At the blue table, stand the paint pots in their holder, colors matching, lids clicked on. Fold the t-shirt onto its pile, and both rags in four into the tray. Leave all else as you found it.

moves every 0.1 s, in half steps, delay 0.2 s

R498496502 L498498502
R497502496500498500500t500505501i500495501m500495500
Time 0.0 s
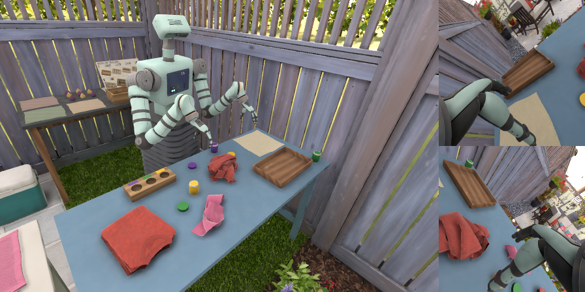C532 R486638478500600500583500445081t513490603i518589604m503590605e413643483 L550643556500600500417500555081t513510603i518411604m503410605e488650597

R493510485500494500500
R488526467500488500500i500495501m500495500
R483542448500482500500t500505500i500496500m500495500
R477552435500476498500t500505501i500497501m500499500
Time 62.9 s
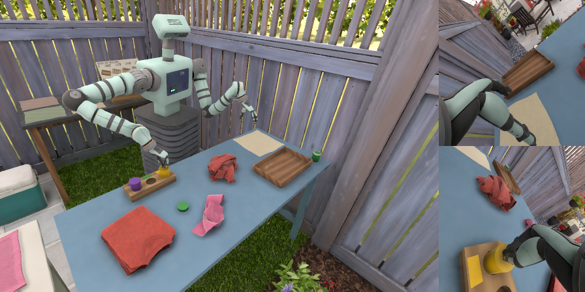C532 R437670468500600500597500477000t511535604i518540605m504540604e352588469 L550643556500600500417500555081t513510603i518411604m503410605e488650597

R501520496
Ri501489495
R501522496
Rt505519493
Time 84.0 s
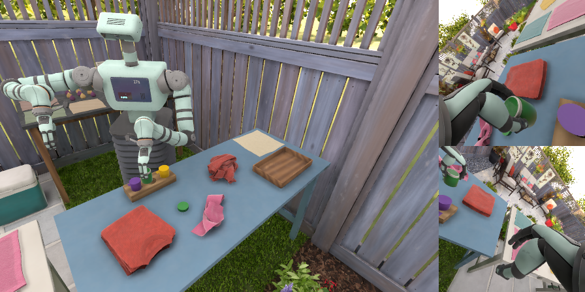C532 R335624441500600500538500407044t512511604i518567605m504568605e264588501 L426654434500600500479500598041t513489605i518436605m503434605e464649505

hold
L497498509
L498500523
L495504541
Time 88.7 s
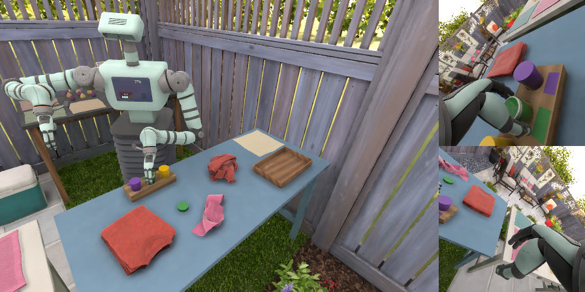C532 R336624441500600500538500407044t512511604i518567605m504568605e264589502 L422678455500600500479500598062t513498605i518424606m503424606e474653523

L502452502e484502490
L511446494500500498500
L524450486
L545470468500498500500
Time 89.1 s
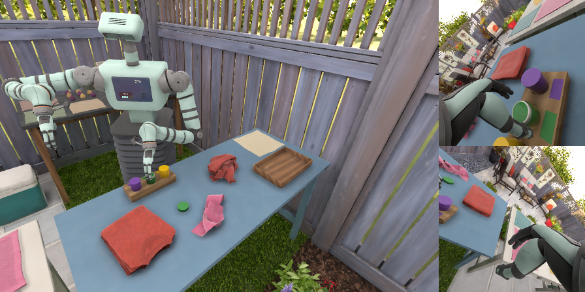C532 R336624441500600500538500407044t512511604i518567605m504568605e264589502 L423669454499600500479500598070t513502605i518419606m504419606e472654522

L565492453498496500500
L576504447498494500500e559472478
L578508446500494500500e559470478
L576508447500494500500e552470481
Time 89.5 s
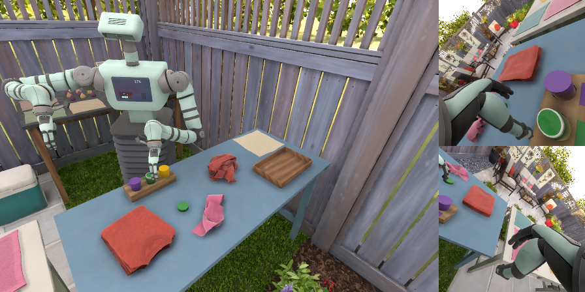C532 R335624441500600500538500407044t512511604i518567605m504568605e264589502 L434665446500600500477500597070t513502605i518419606m504419606e475652518

L575508449
L577510449498496498500
L573514449498494498500
L558522460
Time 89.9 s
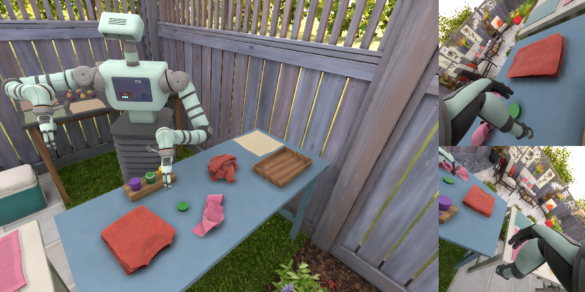C532 R336624441500600500538500407044t512511604i518567605m504568605e264589502 L450668434500600501473499596070t513502605i518419606m504419606e486645514

L540534475500498500500
L526542485
L517546491
L513546494
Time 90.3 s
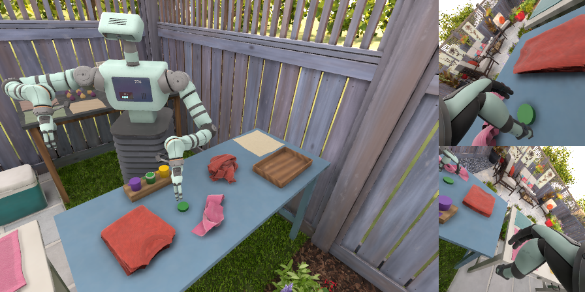C532 R336624441500600500538500407044t512511604i518567605m504568605e264589502 L462674426500600501471499596070t513502605i518419606m504419606e491641512

L513546494498500500500
L513544494
L511540494
L510530496
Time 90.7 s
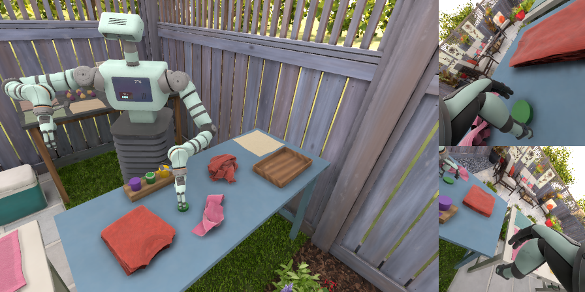C532 R336624441500600500538500407044t512511604i518567605m504568605e264589502 L465685423500600500471500596070t513502605i518419606m504419606e491642513

L506518499
L502506500
hold
hold
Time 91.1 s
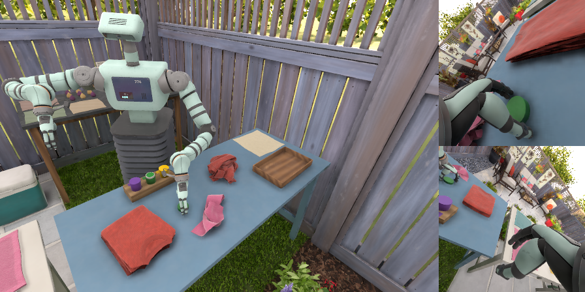C532 R336624441500600500538500407044t512511604i518567605m504568605e264589502 L466691422500600500471500596070t513502605i518419606m504419606e491642513

hold
hold
hold
L498496502e503496495
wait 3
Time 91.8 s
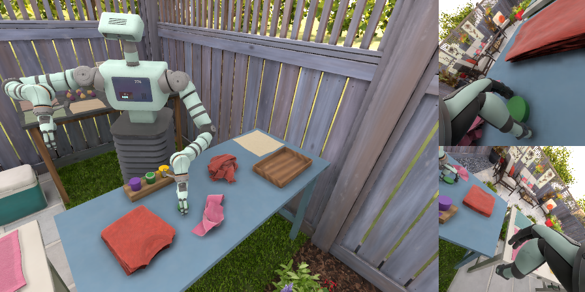C532 R336624441500600500538500407044t512511604i518567605m504568605e264589502 L466691422500600500471500596070t513502605i518419606m504419606e491642513

Lt500496500i500504500m500505500
hold
hold
Lt500497500i500503500m500505500
Lt500497500i500503500m500505500
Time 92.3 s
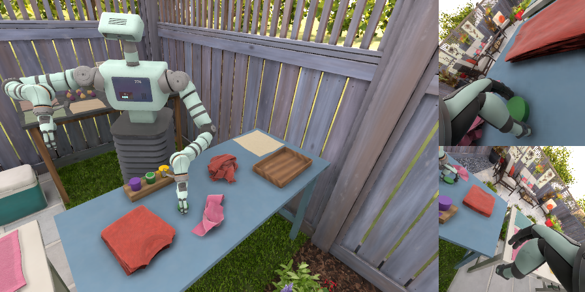C532 R336624441500600500538500407044t512511604i518567605m504568605e264589502 L466691422500600500471500596063t513499605i518422606m504423606e491642512

Lt500497500i500503500m500505500
Lt500497500i500503500m500505500
Lt500497500i500503500m500505500
Lt500497500i500503500m500505500
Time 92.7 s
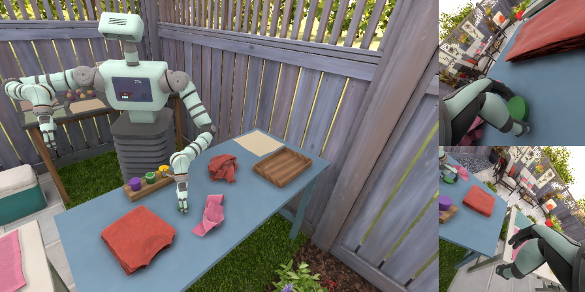C532 R336624441500600500538500407044t512511604i518567605m504568605e264589502 L466691422500600500471500596056t513496605i518426606m504428606e491642512

Lt500497500i500503500m500505500
Lt500497500i500503500m500506500
Lt500501500i500504500m500501500
Li500504500
Li500504500
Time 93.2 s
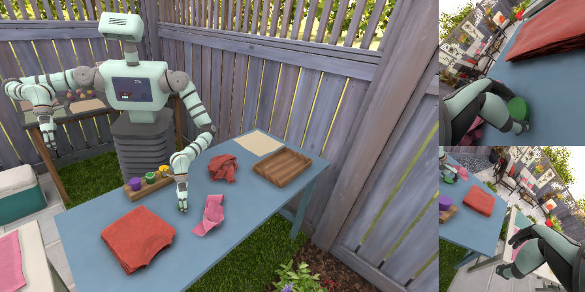C532 R336624441500600500538500407044t512511604i518567605m504568605e264589502 L466691422500600500471500596049t513493605i517430606m504434606e491642512

Lt500501500i500505500
Li500505500
Li500506500
Lt500497500i500502500m500502500
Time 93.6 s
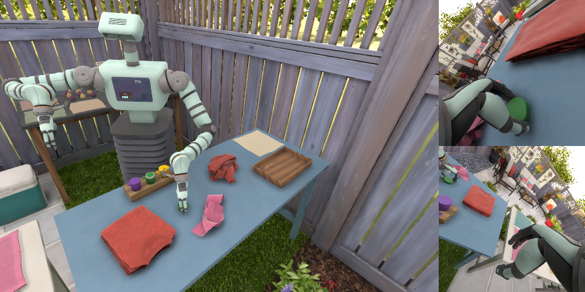C532 R336624441500600500538500407044t512511604i518567605m504568605e264589502 L466691422500600500471500596048t513495605i517435606m504434606e491642512

Lt500491500i500504499m500503499
Lt500485499i500506498m500505498
Lt501485499i500508498
Lt501485499i500509498m500505499
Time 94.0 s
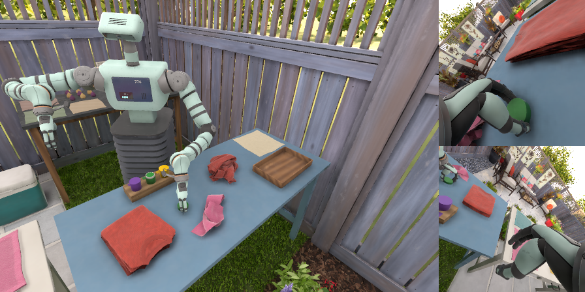C532 R336624441500600500538500407044t512511604i518567605m504568605e264589502 L466691422500600500471500596046t513494605i518437606m504435605e491642512

Lm500506499
hold
hold
L499486504
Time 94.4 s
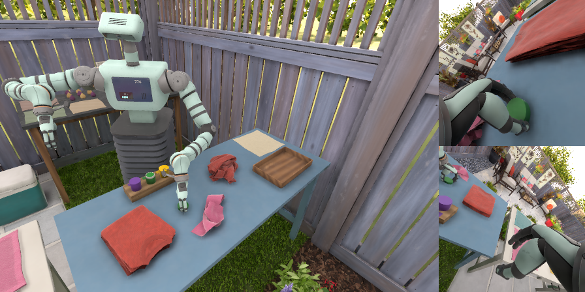C532 R336624441500600500538500407044t512511604i518567605m504568605e264589502 L466691422500600500471500596044t513493605i518437605m503436605e491642512

L495472505
L489454508
L486436513
L484426513
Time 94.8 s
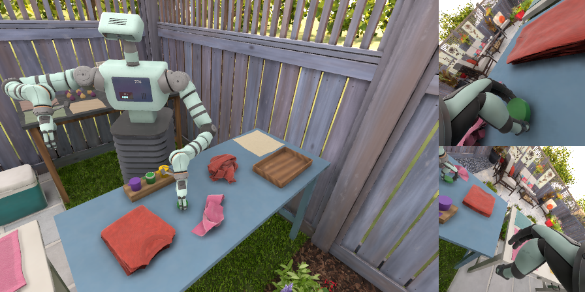C532 R336624441500600500538500407044t512511604i518567605m504568605e264589502 L465687423500600500471500596044t513493605i518437605m503436605e491642513

L482424513
L473428521e496498489
L462438529e490502491
L446458540502502500500
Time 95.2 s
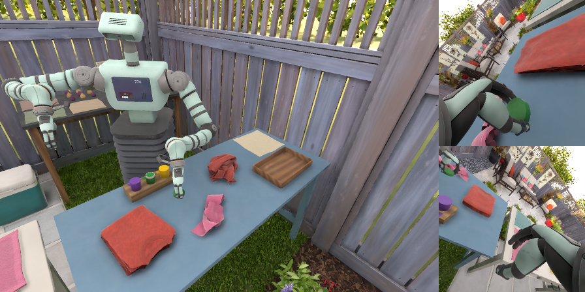C532 R336624441500600500538500407044t512511604i518567605m504568605e264589502 L461672426500600499471501596044t513493605i518437605m503436605e492641512

L431478550502506500500
L424490557500506500500
L423496558500506500500
L424496557
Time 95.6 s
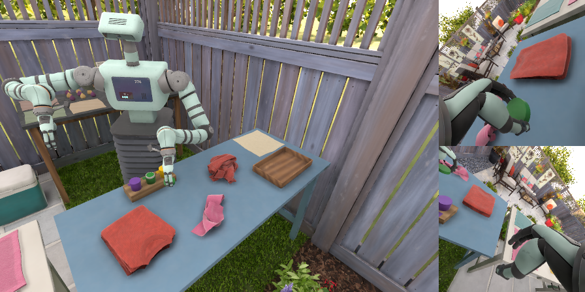C532 R336624441500600500538500407044t512511604i518567605m504568605e264589502 L449664435500600500473500596044t513493605i518437605m503436605e487644512

L426498557500504500500
L426500555500506500500e452522516
L430504552502506502500e456518516
L452514539e474512513
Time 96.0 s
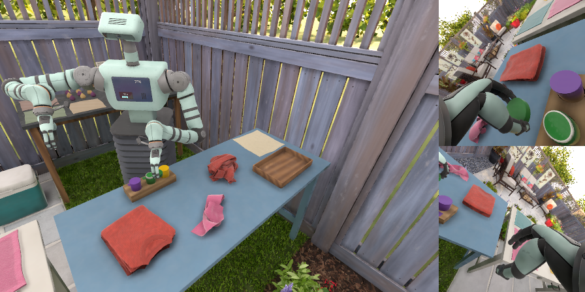C532 R336624441500600500538500407044t512511604i518567605m504568605e264589502 L432664447501600499476501597044t513493605i518437605m503436605e477651517

L475524520500502500500
L493522507
L501514504
L502506502
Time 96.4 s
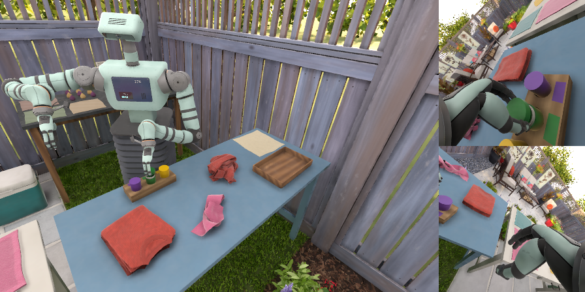C532 R335624441500600500538500407044t512511604i518567605m504568605e264589502 L422668454501600500479501598044t513493605i518437605m503436605e471654520

L502500502
hold
hold
L500498502
L500500502502500500500
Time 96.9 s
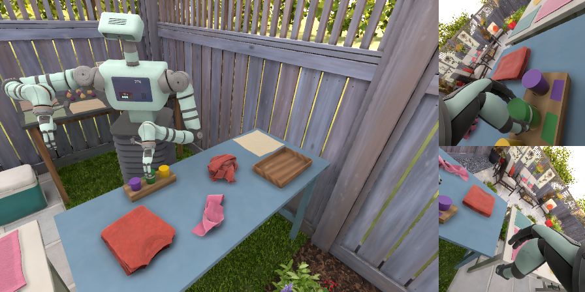C532 R336624441500600500538500407044t512511604i518567605m504568605e264589502 L422670454500600500479500598044t513493605i518437605m503436605e472653520

L500502500502500498500
L500504500501500496500
L500506502501500496500
L500506502
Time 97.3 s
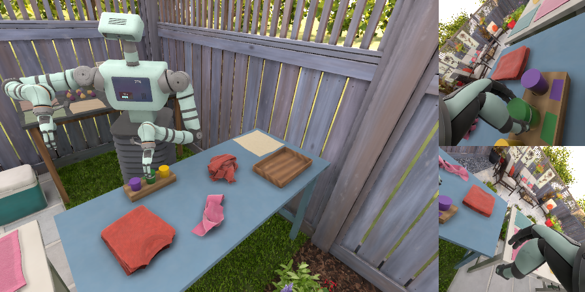C532 R336624441500600500538500407044t512511604i518567605m504568605e264589502 L422671454502600501479500598044t513493605i518437605m503436605e471653520

L500506502
L502504502
L503502504
L501502504
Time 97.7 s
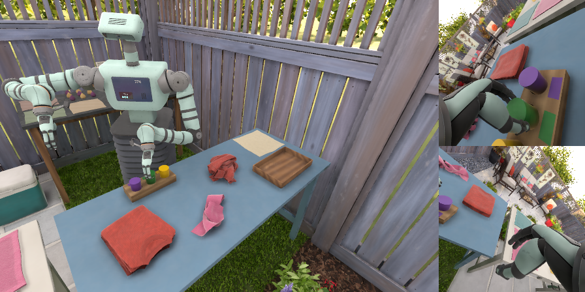C532 R336624441500600500538500407044t512511604i518567605m504568605e264589502 L422673454503600501479499598044t513493605i518437605m503436605e471654520

L500500502
Lt502486499i499509499
hold
hold
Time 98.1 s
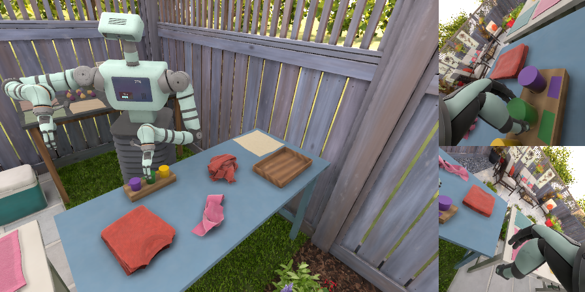C532 R336624441500600500538500407044t512511604i518567605m504568605e264589502 L422673454503600501479499598044t513493605i518437605m503436605e472653520

hold
Lt501489500i500507499m500504500
Lt500496500i500502500m500501500
Lt500501500i500499500m500499500
Lt500501500i500499500m500499500
Lt500502500i500498500m500498500
